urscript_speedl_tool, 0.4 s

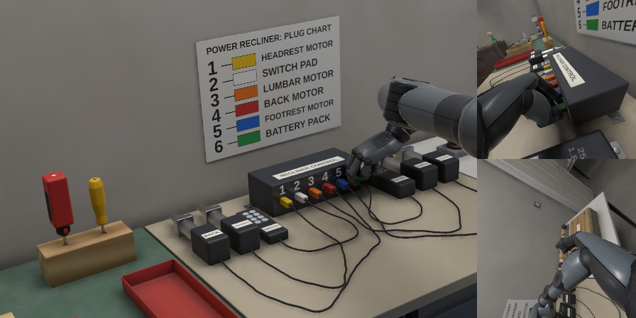R 733 371 1388, -68 -7 73, 66 37 65, 96, tips 17 -13 122, 29 106 123, 6 107 125, -18 107 121. L 250 704 1638, -27 93 25, 82 8 56, 11, tips 15 -34 123, 25 -62 125, 6 -63 124, -14 -43 56. Camera 754, -2 36 93, 100 7 0

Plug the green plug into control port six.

speedl(in_tool([0.000, 0.001, -0.001, 0.00, 0.00, 0.00]), a=5) # right
rq_move(0) # right
set_thumb([0.000, 0.000, 0.000]) # right
set_index([0.000, 0.000, 0.000]) # right
set_middle([0.000, 0.000, 0.000]) # right
set_ring([0.000, 0.000, 0.000]) # right
speedl(in_tool([0.000, 0.001, 0.000, 0.00, 0.00, 0.00]), a=5) # left
rq_move(201) # left
set_thumb([0.000, 0.013, 0.000]) # left
set_index([0.000, -0.008, 0.001]) # left
set_middle([0.000, -0.012, 0.000]) # left
set_ring([0.000, 0.000, 0.000]) # left
